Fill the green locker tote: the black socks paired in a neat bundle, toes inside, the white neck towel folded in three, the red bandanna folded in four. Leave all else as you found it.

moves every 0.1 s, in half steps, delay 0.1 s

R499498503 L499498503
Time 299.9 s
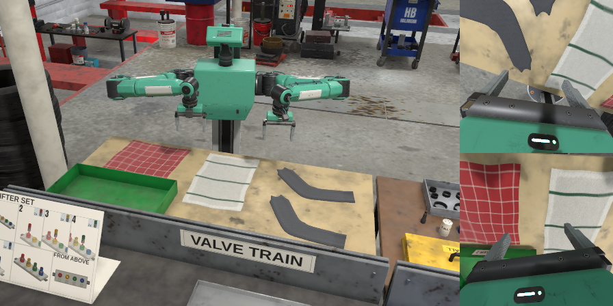C531 R459722668500600499600500496110e371682698 L558721647500600500400500504110e632680701

B502503500
B508511500
B515521499
B523530498
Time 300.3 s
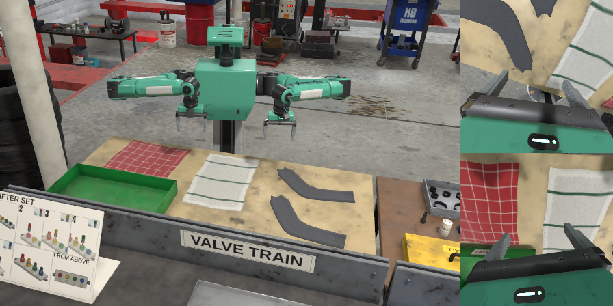C531 R461722667501600499600499496110e373682696 L560721645501600500400501504110e634680700

B529538498
B533545499
B535548499
B537549498
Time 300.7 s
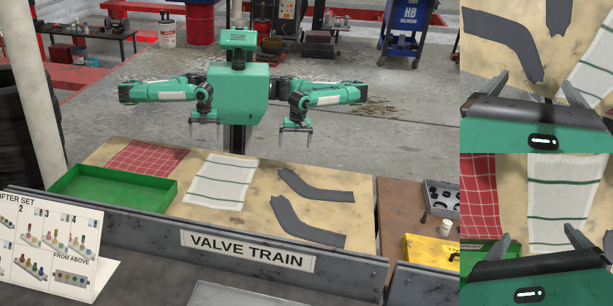C531 R478722652500600499600500495110e389682684 L577722630500600500400500505110e649680686

B536548498
B534546498
B530541499
B525534499
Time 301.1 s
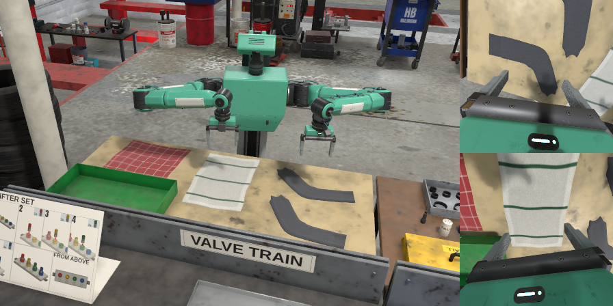C531 R498722635500600500600500495110e409682668 L597722613500600500400500506110e669680669

B519525499
B512516499
hold
hold
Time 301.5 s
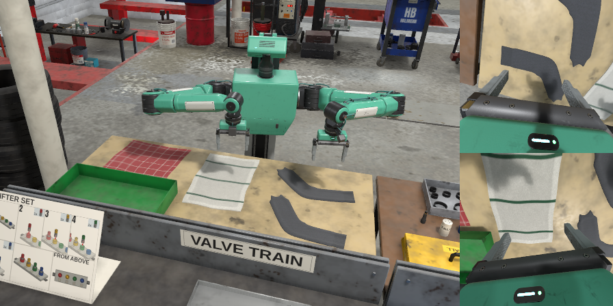C531 R507722628500600500600500494110e419682659 L606722605500600500400500506110e680680659

hold
hold
hold
R521508488500530500494 L501508478500520500494
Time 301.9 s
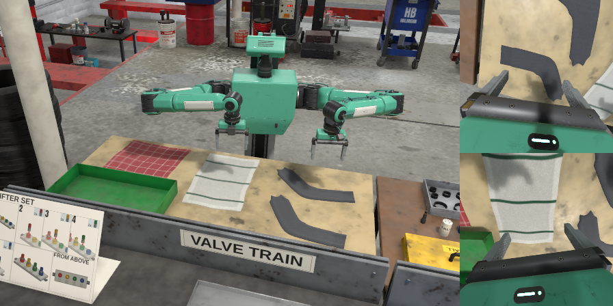C531 R506722628500600499600500494110e420682659 L605721605500600500400500506110e680680659

R537514480500560500488 L498514457500540500488
R546518475500572500500 L499520447500548500500
R548520474500574500494e544492469 L500520444500550500494
R548520474500574500500e544490472 L499518447498550501500
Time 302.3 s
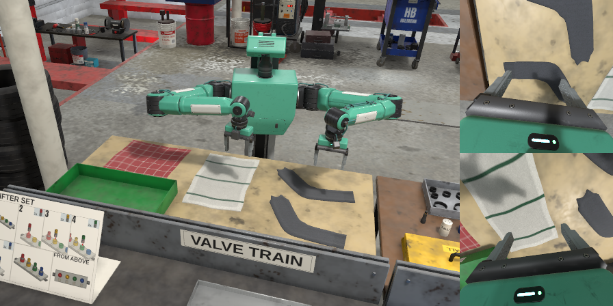C531 R515726623500600500588500452092e426682654 L606725595500600501406500535092e677682655

R549518476498576501493e548490472 L499518447498550501493
R549518476498576501500 L501520446497550499500
R548518474499574498494 L499520447497550499494e467506471
R548520474499576498500 L498518445500550500500
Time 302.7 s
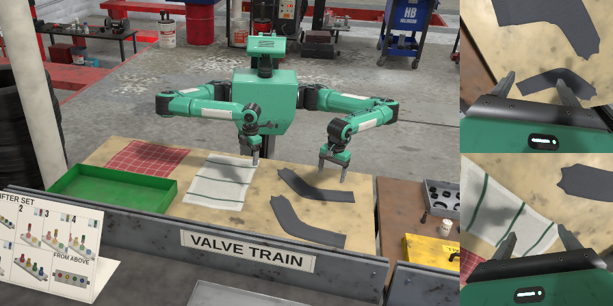C531 R526730617499600500547500412079e436679648 L606730583500600500426500568079e672685649

R546518475500576500494 L498518445500550500494
R549518476500574500500 L499520447498550501500
R549520476498574501493 L499520447497550499493
R546520475498574501500e552496481 L499518447497550499500
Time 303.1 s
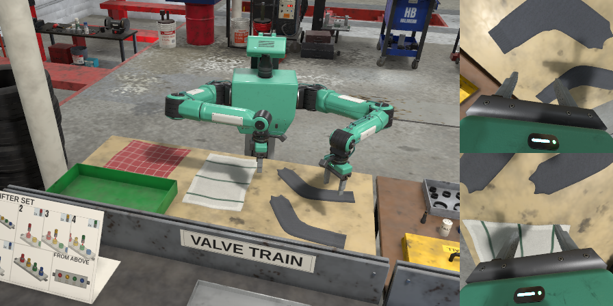C531 R537735611500600501491501400066e448679642 L606735570500600501457499590066e665688644

R546518475497576499494e553496483 L498518445498550501494
R546518475497576499500e554498485 L498518445498550501500
R548518474500574500494 L499520447499550498494
R548518474500574500500 L498518445497550499500
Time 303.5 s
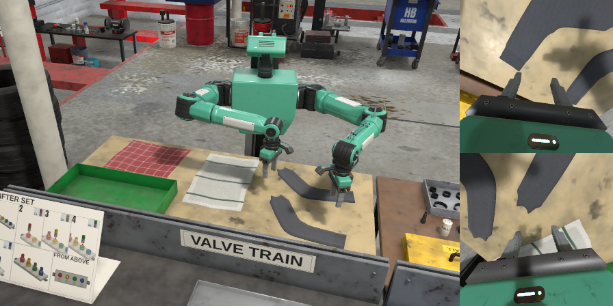C531 R548740605499600500438500422054e459678639 L606740558499600501494499600054e656690638

R548518474497574499494 L498518445497550499494
R544518476498572501500 L500518449497548499500e436510470
R542516480500566500500 L499516454498544501500e435508473
R523510489499540498500 L498508473500526500500
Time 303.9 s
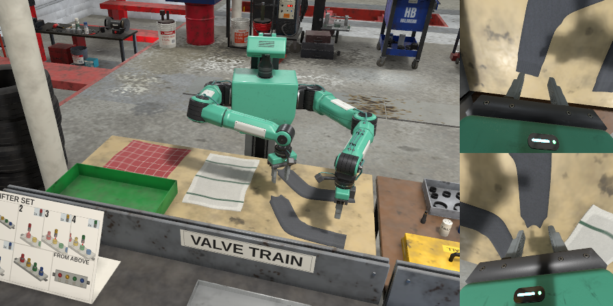C531 R558744599499600501406500467048e472679636 L607744545500600500531500595048e645693632

R506502499 L497500495499510498500
L498496504
R498496504500500500500
hold
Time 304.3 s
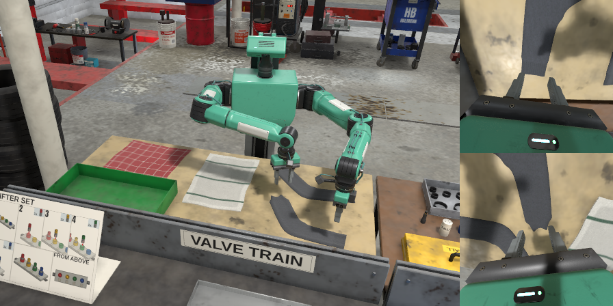C531 R560745598500600500402500478048e476679636 L606745543500600500539500592048e640694630

R498498501
hold
R498496504 L496496505
R496494505 L497494506
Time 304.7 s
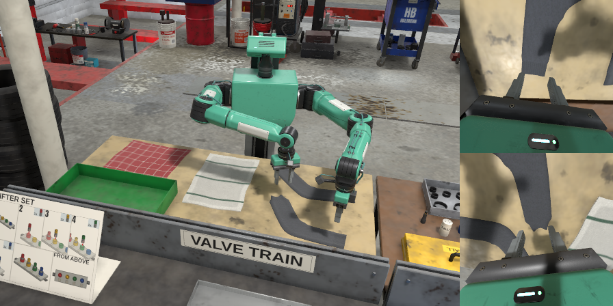C531 R561745598500600501402500478048e476679636 L606745543500600500539500592048e640694630

R496496505
hold
hold
R498502501 L497502502
R497522499 L497520502
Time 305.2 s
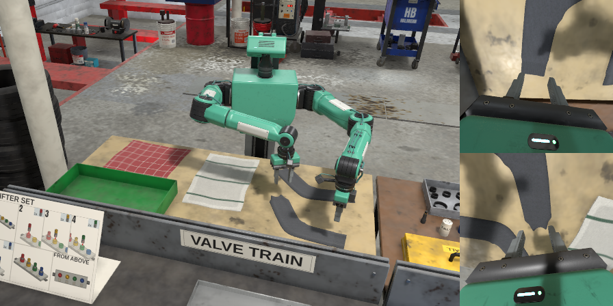C531 R560745598500600500402500478048e475679636 L606745543500600500539500592048e640693630

R495546496 L498544501
R496564493 L499564498
R496574493497500499500 L498574497
R497568495 L497568499
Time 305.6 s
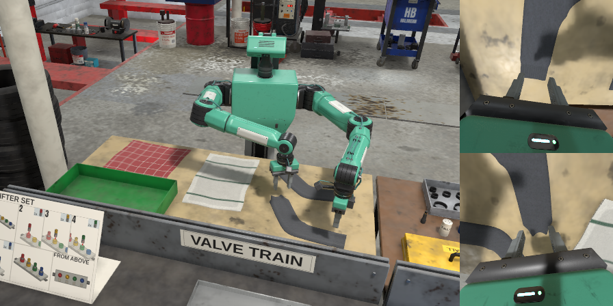C531 R560754597500600501402500478048e476684635 L606754543500600500539500592048e640698630

R497554499 L499554503
R499548503 L499548503
R499544503 L498544504
R498530501 L498530504
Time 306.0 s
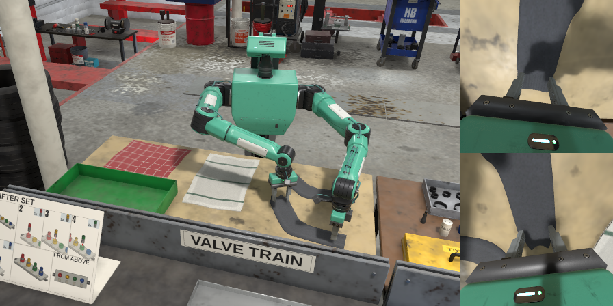C531 R560767596500600500402500478048e476691633 L606768542500600500539500592048e639706630

R497512502 L498512501
R498504504 L498502504
L498504504
hold
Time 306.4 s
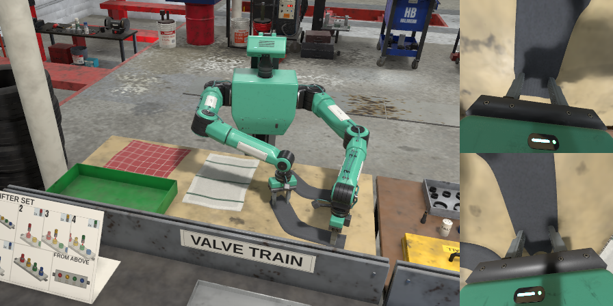C531 R560772596500600499402500478048e477694633 L606772542500600500539500592048e638708630

hold
hold
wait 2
R498504501501500502490 L499504503500500500490
hold
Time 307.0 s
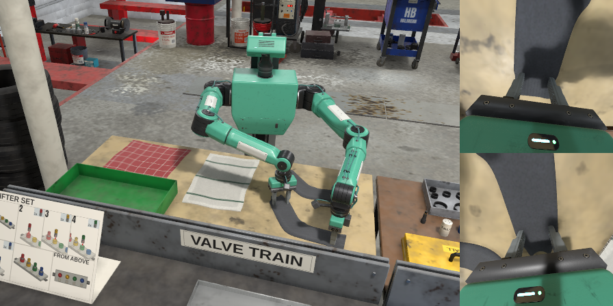C531 R560772596500600499402500478048e477694633 L606772542500600500539500592047e638709629

hold
hold
R498504504500500500490 L499504503500500500490
hold
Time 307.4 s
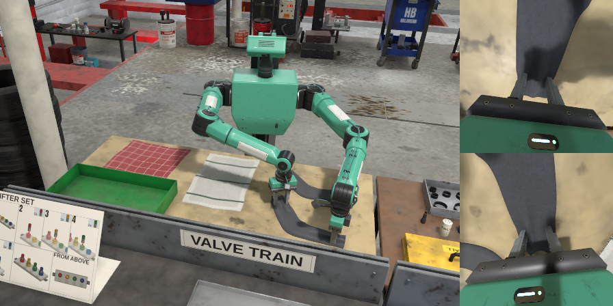C531 R560772596500600499402500478030e477694633 L606772542500600500539500592030e638709630

R499504505500500500490 L500506504500500500490
hold
R499504505502500499491 L501504506500500500491
R499504505
